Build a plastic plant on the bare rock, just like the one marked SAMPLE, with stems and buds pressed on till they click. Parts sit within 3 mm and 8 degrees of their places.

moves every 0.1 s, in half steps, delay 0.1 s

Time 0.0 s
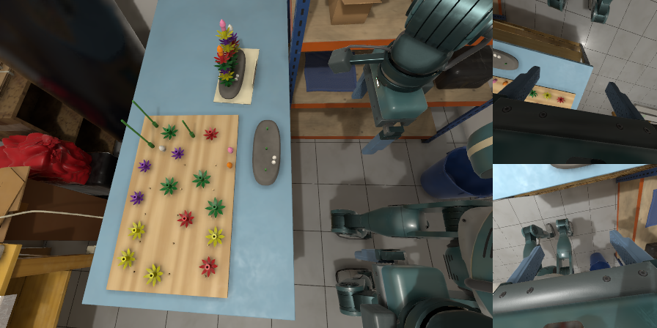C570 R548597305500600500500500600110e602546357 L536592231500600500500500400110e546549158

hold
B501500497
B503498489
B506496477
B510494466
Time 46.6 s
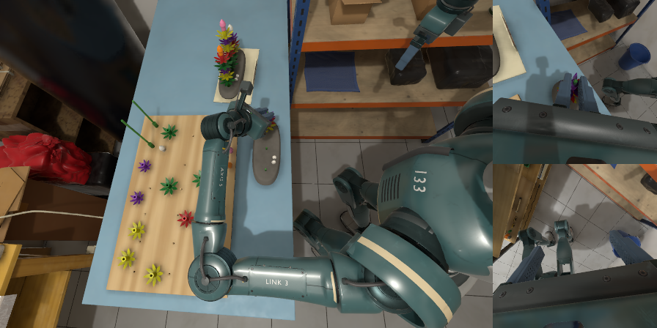C570 R602622368501600500573500568110e676571364 L504640341553564555572500431013e473619237

hold
hold
L498500501
L498498499
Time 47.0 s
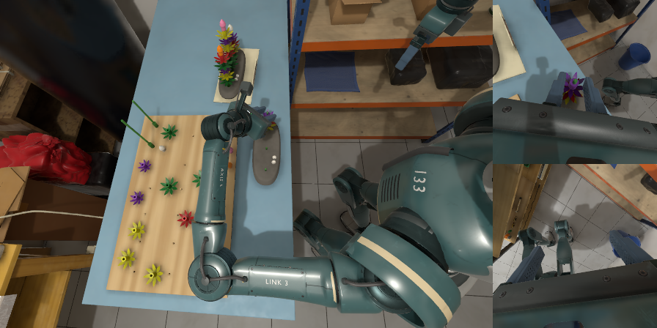C570 R602622368501600500573500568110e676571364 L504640341553564555572500431030e473620237

L488486489
L474472474
L459460458500498500500
L446456451500496500505
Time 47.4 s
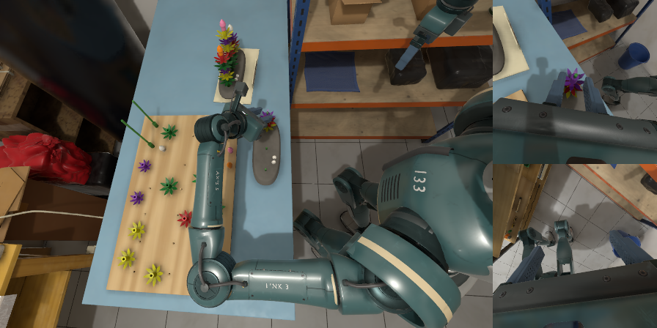C570 R602622368501600500573500568110e676571364 L501637338553564556572500431030e473619235

L434470459500484500500e502482451
L426492474500472500500e504486451
L427510486498466501500
L431518491498462501500
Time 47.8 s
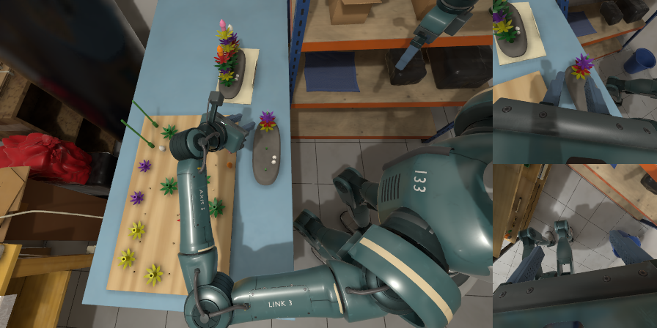C570 R602622368501600500573500568110e676571364 L487632330545564562581500442035e474615225

L432520495500462500500
L434520494500462500500
L434520494500464500500
L434520494501464502500
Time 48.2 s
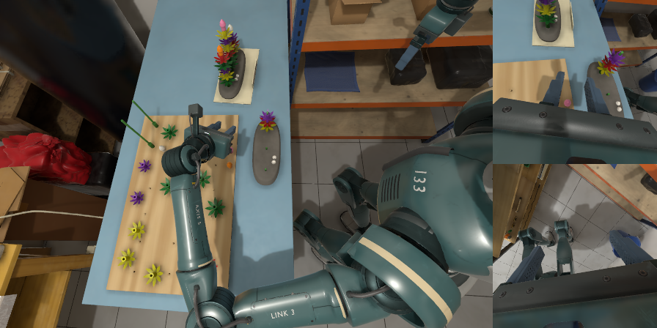C570 R602622368501600500573500568110e676571364 L472636329526564572594500466035e475616218

L431520493501462502500
L434520494500462500500
L433520492500462500500
L431518493500464500500
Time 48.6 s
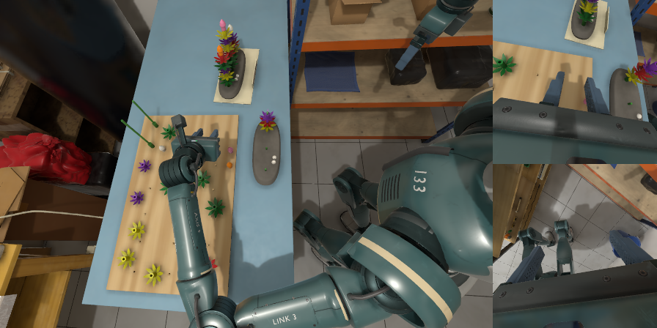C570 R602622368501600500573500568110e676571364 L458640327506564576600500492035e476616215

L433518492500464500500
L433520492500462500500
L433520492501462502500
L434518494499464502500
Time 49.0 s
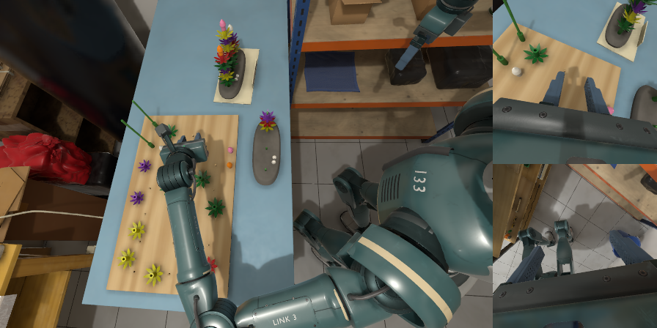C570 R602622368501600500573500568110e676571364 L444644326486564576598500519035e476616214

L432518495498464501500
L433518492500462500500
L433520491500462500500e496500516
L433520492500462500500e495498520
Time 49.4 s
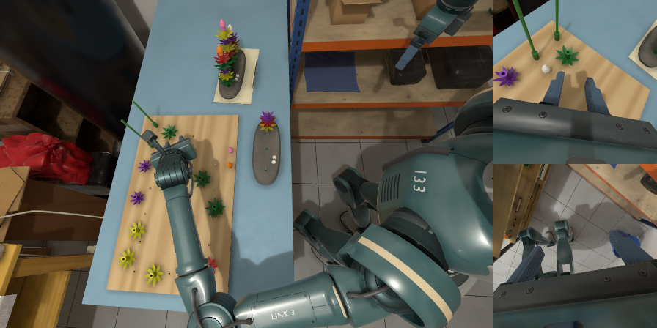C570 R602622368501600500573500568110e676571364 L430648324466564569590500544035e475617216

L438516495501466502500
L448514494501472502500
L467510495500482500500
hold
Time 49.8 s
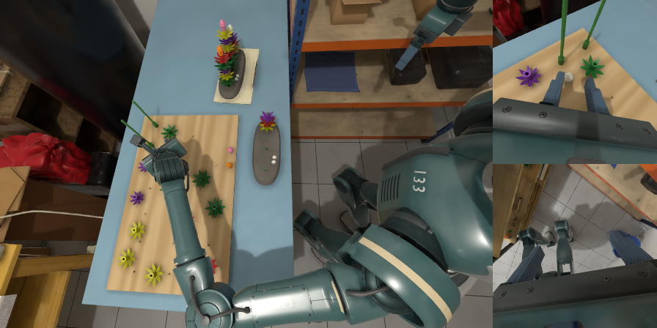C570 R602622368501600500573500568110e676571364 L418651323452564560578500563035e474617221

L498500499500498500500
L500500500
hold
hold
L493520506
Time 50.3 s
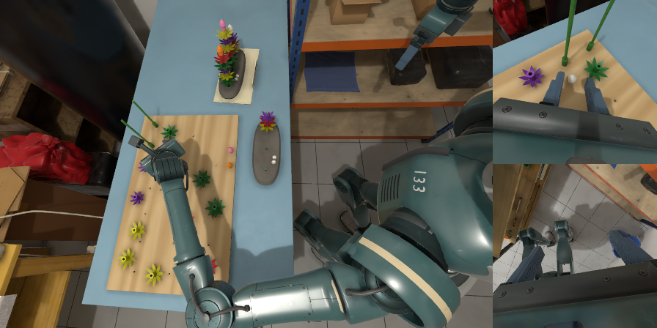C570 R602622368501600500573500568110e676571364 L417652323451564559576500565035e474617222

L489538514
L486546517
L486538517
L487532514
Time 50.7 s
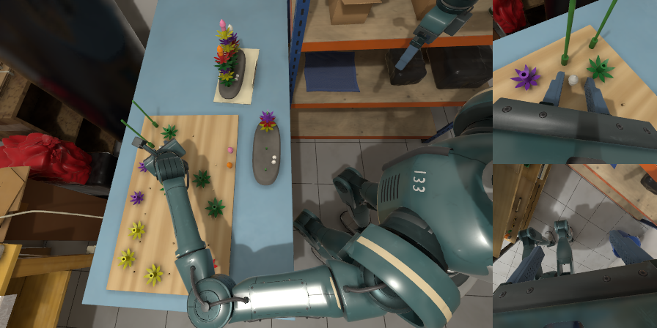C570 R602622368501600500573500568110e676571364 L415659326451564559576500564035e474619225

L491524511
L495514506
hold
hold
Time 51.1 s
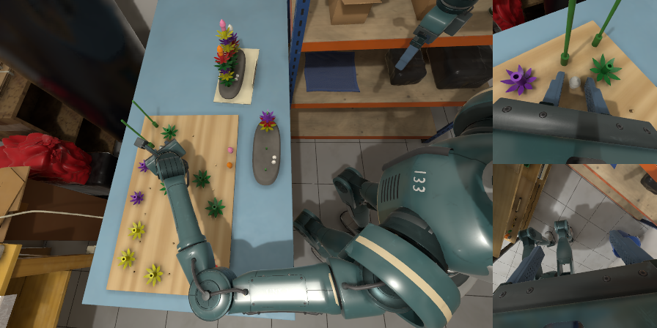C570 R602622368501600500573500568110e676571364 L413663327451564559576500564035e474622228

L500500500500500500465
hold
hold
hold
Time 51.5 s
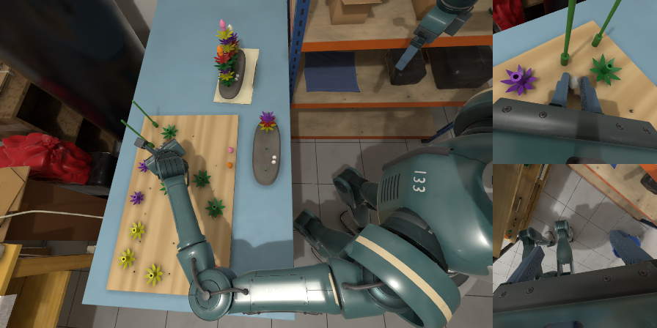C570 R602622368501600500573500568110e676571364 L413663327451564559576500565018e474622228

hold
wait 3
L501474502
L502448501
L520432503500510500500
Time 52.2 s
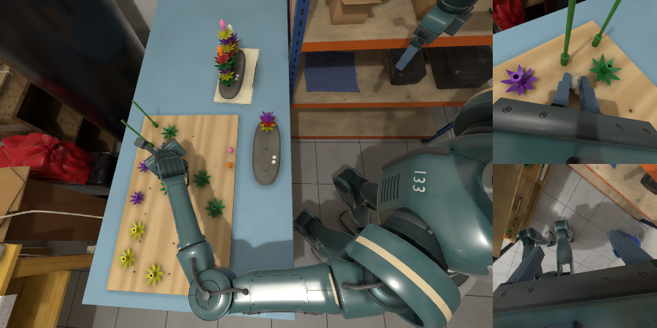C570 R602622368501600500573500568110e676571364 L413662328451564559576500564016e474621228

L540438503498520501500
L558452506500530500500
L571468508500536500500e504482470
L578480509500538500500e504486472
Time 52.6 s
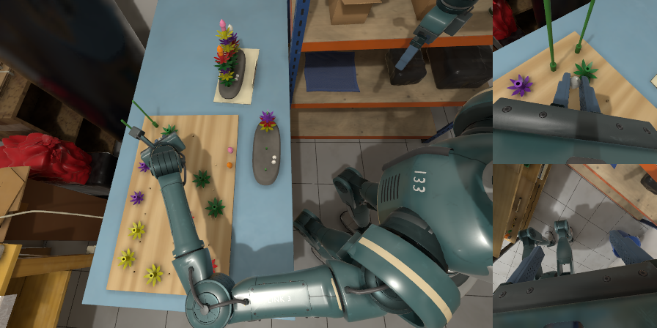C570 R602622368501600500573500568110e676571364 L421649328458564564584500554016e474617224

L579482508500538500500e504498478
L578486509499540498500e505502480
L578484509499540498500
L578482509499540498500
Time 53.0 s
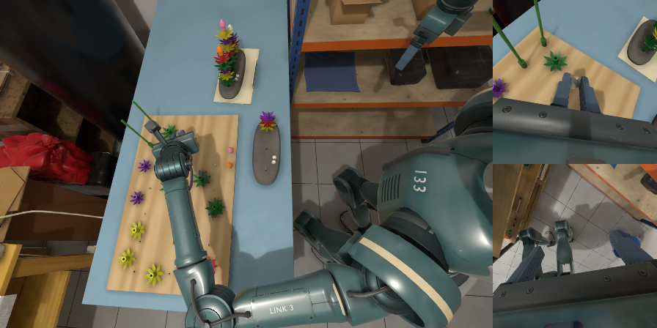C570 R602622368501600500573500568110e676571364 L437645330477564573596501529016e475616219

L578484509500538500500
L578484509500538500500
L577484507499538498500
L579484506499540498500
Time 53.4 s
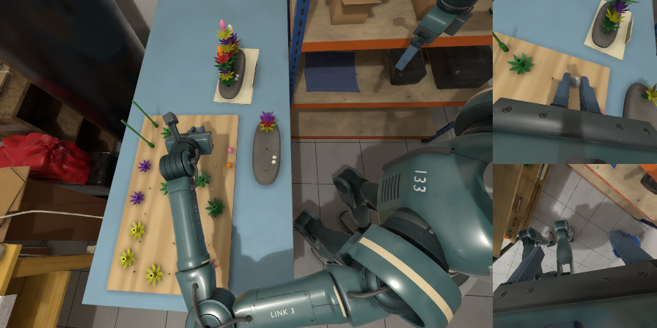C570 R602622368501600500573500568110e676571364 L453641332498564577600501502016e475616218

L579484508502540499500
L579484508502540499500
L577482507500538500500
L577482507500538500500
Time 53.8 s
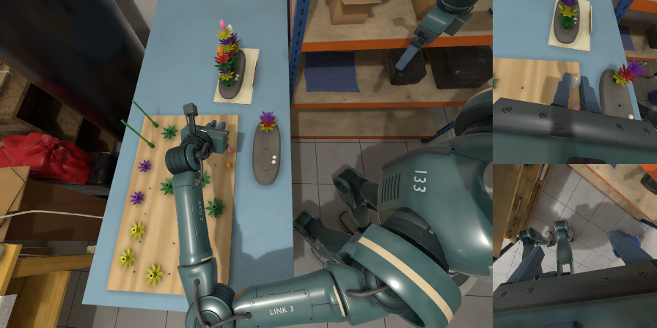C570 R602622368501600500573500568110e676571364 L470638333520564574596501473016e474616221

L577482507500538500500
L579484506499538498500
L577484507499538498500
L569486507500534500500e496492537
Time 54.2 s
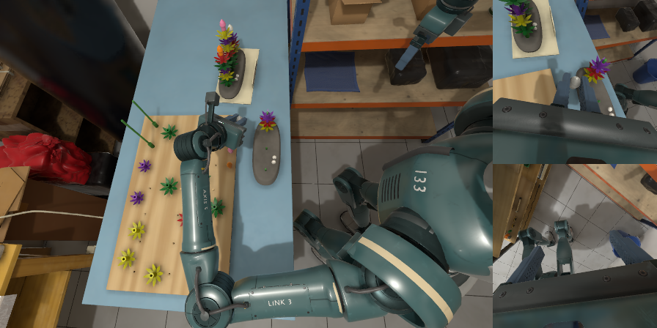C570 R602622368501600500573500568110e676571364 L486634335540564566585500448016e473617226

L557486504500530500500
L534492503500518500500
L513496502
L502500499
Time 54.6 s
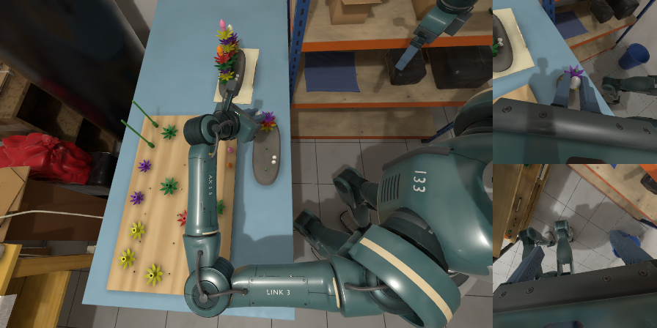C570 R602622368501600500573500568110e676571364 L498632336552564556573500431016e473616233

L500500500500500500500
hold
L500500500
L502500501
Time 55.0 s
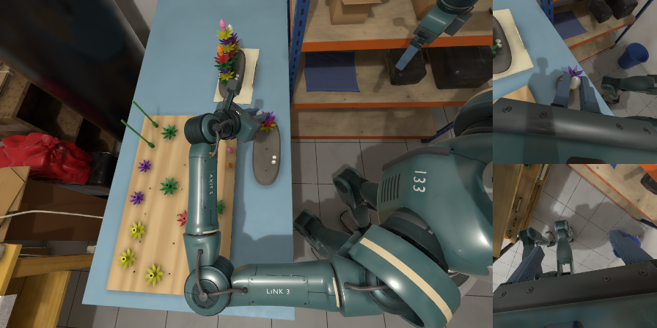C570 R602622368501600500573500568110e676571364 L498632336553564556572500431016e473616233

L514500513
L526500526
L527502528
L518506520
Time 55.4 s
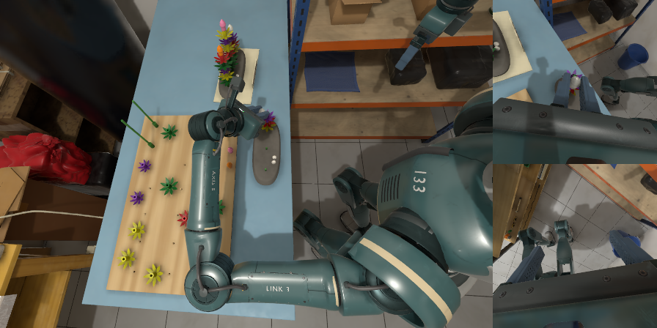C570 R602622368501600500573500568110e676571364 L501632338553564556572500431016e473616235

L511506509
L506508505
L502506501
L502506501
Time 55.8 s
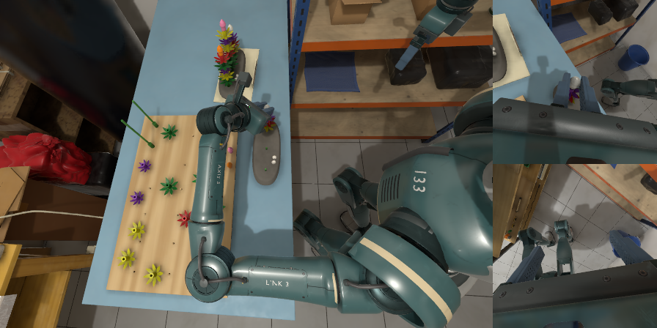C570 R602622368501600500573500568110e676571364 L504633341553564556572500431016e473616238

L502506501
L502506501
L500506500
L498510499
